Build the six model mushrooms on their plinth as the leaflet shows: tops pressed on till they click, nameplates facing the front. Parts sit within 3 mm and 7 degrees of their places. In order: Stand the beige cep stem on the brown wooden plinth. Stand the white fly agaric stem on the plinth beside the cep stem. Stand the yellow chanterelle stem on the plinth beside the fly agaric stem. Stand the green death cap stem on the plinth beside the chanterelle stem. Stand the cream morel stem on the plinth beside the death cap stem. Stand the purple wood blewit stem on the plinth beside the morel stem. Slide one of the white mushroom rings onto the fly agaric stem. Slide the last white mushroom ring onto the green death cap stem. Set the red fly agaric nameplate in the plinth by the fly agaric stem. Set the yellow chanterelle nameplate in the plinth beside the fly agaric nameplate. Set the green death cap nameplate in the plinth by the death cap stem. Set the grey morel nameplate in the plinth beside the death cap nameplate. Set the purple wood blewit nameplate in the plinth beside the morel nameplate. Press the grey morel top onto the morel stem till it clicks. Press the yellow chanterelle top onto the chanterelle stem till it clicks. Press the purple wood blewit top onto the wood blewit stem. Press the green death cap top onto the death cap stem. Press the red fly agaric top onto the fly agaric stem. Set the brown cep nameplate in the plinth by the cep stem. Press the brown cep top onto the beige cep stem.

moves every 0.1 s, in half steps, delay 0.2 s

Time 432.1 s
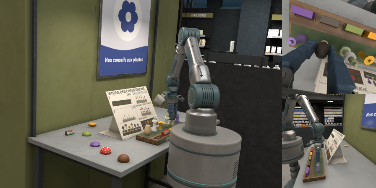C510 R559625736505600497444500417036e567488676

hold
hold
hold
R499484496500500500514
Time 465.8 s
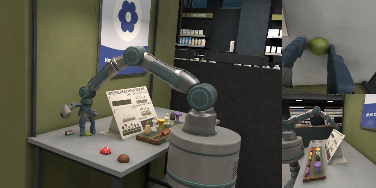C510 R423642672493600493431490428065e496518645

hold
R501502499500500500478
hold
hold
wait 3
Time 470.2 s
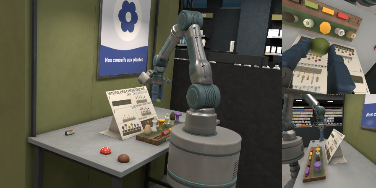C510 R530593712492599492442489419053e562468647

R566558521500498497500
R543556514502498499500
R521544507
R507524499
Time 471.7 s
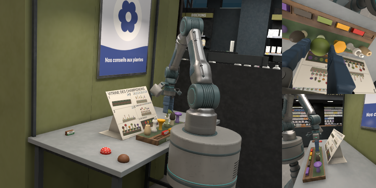C510 R547610718493599492444490418053e567475660

R501500502502498496500
R501504502
R500506500500500497500
R502508499
R502508499
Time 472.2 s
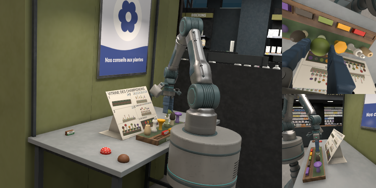C510 R547610719495600492445491417053e566475661

R500508497
R500508497
R502510496
R502512496
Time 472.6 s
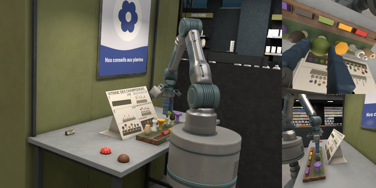C510 R547613719496600492445491417053e566476662

R500508497
R500504497
R500500497
hold
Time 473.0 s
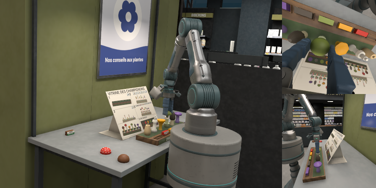C510 R547613719496600493444492417053e565477662

hold
R500496497
hold
hold
hold
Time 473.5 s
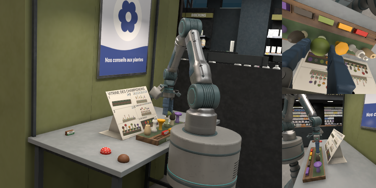C510 R547613719496600492444491417053e565477662

R502498496502500499512
hold
hold
hold
hold
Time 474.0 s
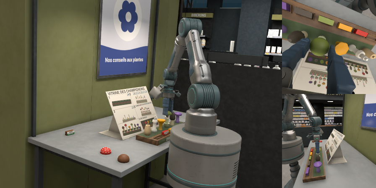C510 R547613719496600493444492417062e565477662

hold
R498486494500500503503
R496474491
R496468488
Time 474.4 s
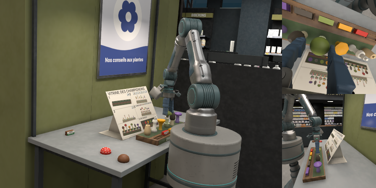C510 R547613719496600493444492417065e565476662

R492468486
R479462468
R462458446
R447466427
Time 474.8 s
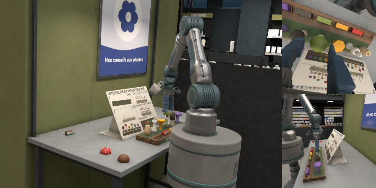C510 R546608717495600493445491417068e566474658

R439482419
R435496414
R435506414
R435512414
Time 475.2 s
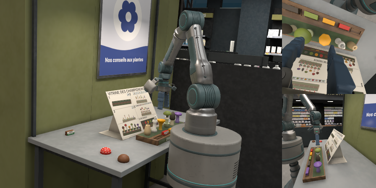C510 R537601706495600493444492417068e563468646

R435516413
R435516413
R436516413
R436516413
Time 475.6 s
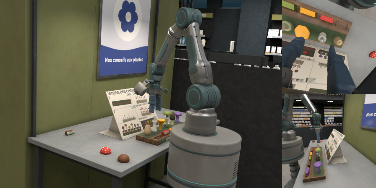C510 R521604686496600493445492417068e558466639

R435516413
R436516413
R436516413
R434516414
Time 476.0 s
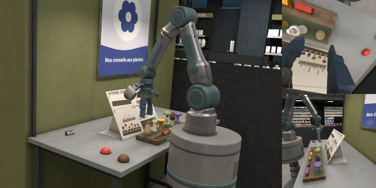C510 R507607668496600493445492417068e551466633

R434518415
R434518415500500503500
R434516415
R434516414
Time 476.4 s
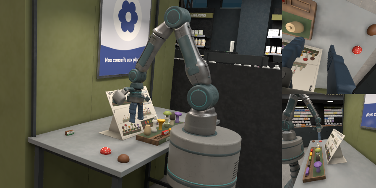C510 R495611652496600493444492417068e542468627

R435516416
R435518416
R435520416
R435524416
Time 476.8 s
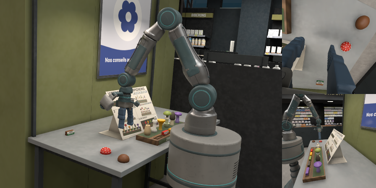C510 R479615632495600494444492417068e532471620

R439532421498500504500
R446542431
R458550444
R475550466
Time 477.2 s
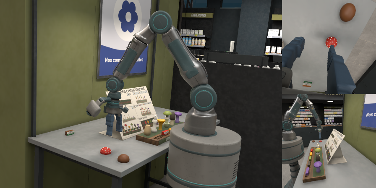C510 R466621614495600494444492417068e522476612

R489542486
R495524496
hold
R503498500
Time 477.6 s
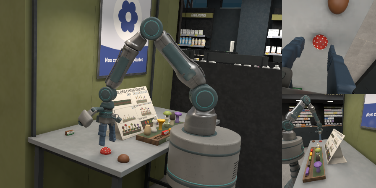C510 R459631606494600493445491417068e512484608

hold
hold
hold
R502498503
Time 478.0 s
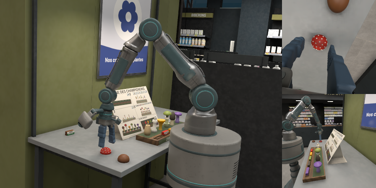C510 R459632605494600493445490417068e511485608

hold
hold
hold
R503514500
R503532500500502497500
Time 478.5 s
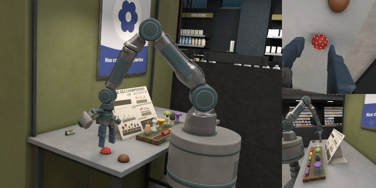C510 R459632606494600493445490417068e511485608

R503538500
R503534500
R503526500
R501518502
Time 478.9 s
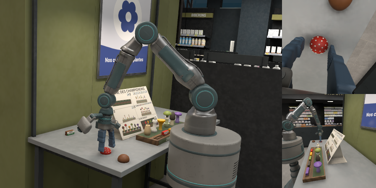C510 R459639606495600493444491418068e507489608

R501508502
hold
hold
R503502500500500500476
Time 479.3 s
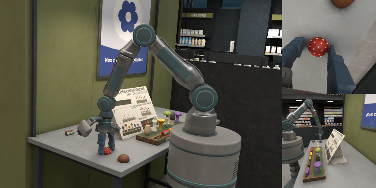C510 R459642606495600493444491418068e504492608

hold
hold
hold
hold
hold
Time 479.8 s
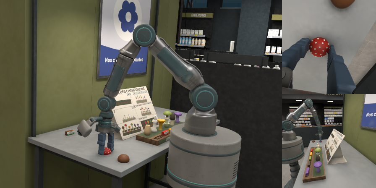C510 R459642606495600493444492418055e504492608

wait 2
R505478504
R511454512
R527434529
R544432547
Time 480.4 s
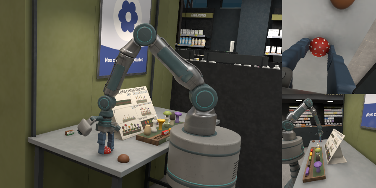C510 R459640606495600493444491418054e505491608

R552438561
R558448569
R562458574
R564464577
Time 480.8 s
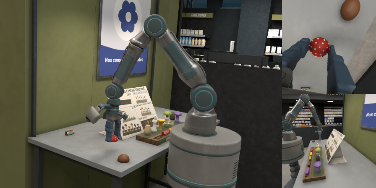C510 R468627617494600493444491418054e517480613

R565468578502498499500
R567468577
R567468577
R566468578
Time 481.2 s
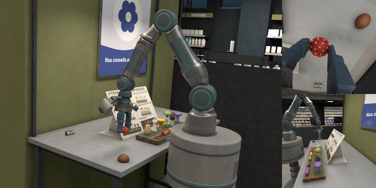C510 R480620631494600493444490417054e529473621

R566470578
R566470578
R565470576
R564470577
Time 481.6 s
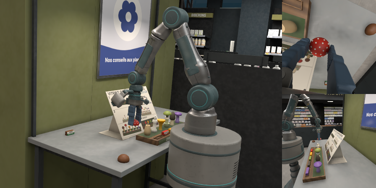C510 R495613649494600493445490417054e541468627

R565470579
R565468579
R566470578
R565474576
